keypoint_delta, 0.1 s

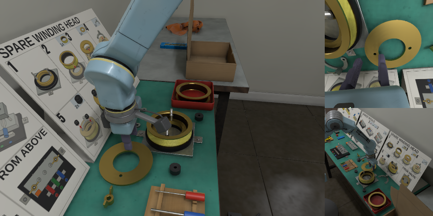R -81 352 372, 5 100 6, -15 7 -99, 39. Camera 1171, 0 56 83, 100 1 0

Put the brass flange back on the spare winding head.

R500501500501500500500500501
